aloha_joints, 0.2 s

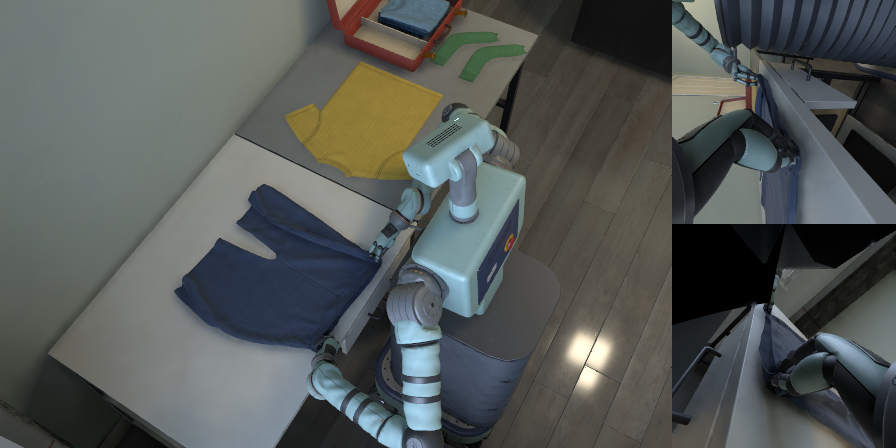R joints 49 50 -87 132 4 -36 63, 273 14 155, 12 38 -91, 28 87 40, 0, tips 14 37 104, 19 45 106, 2 40 103. L joints -36 48 14 126 113 -57 -100, 272 336 149, 60 -5 -80, -1 100 -7, 0, tips 12 -35 104, 18 -39 104, 3 -39 106. Torso joints 228. Base. Camera -220 842 1955, 31 -41 -86, -85 -53 -6
[-0.622, 0.843, 0.244, 2.198, 1.972, -0.999, -1.746, 0.00, 0.012, -0.035, 0.104, 0.018, -0.039, 0.104, 0.003, -0.039, 0.106, 0.848, 0.868, -1.525, 2.303, 0.076, -0.636, 1.105, 0.00, 0.014, 0.037, 0.104, 0.019, 0.045, 0.106, 0.002, 0.040, 0.103, 0.228, 0.000, 0.000, 0.000]

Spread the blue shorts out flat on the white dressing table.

[-0.615, 0.856, 0.245, 2.181, 1.990, -1.013, -1.751, 0.00, 0.014, -0.039, 0.101, 0.018, -0.042, 0.103, 0.003, -0.046, 0.105, 0.849, 0.870, -1.526, 2.304, 0.076, -0.633, 1.104, 0.00, 0.018, 0.067, 0.086, 0.015, 0.019, 0.093, 0.004, 0.034, 0.100, 0.228, 0.000, 0.000, 0.000]
